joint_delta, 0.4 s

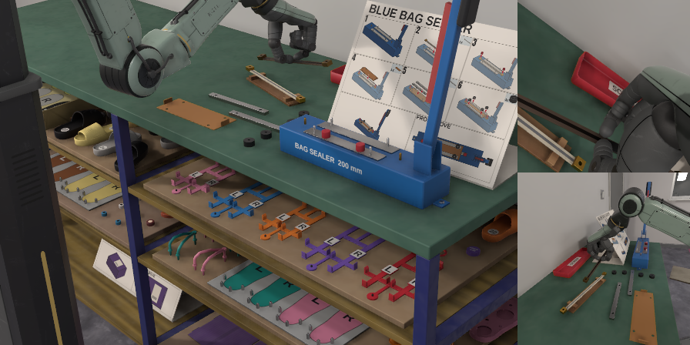R joints -7 12 103 -17 -80 14, 646 16 103, 0 -12 -99, 98 -21 2, 0, tips 22 42 129, 25 65 131, 8 54 76, -13 52 68. Torso joints 715. Base. Camera -673 -1318 795, 59 66 -46, 73 -68 -5

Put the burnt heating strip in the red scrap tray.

R541627329511556465501t502506496i501496498m500500501r500500500 B500500500
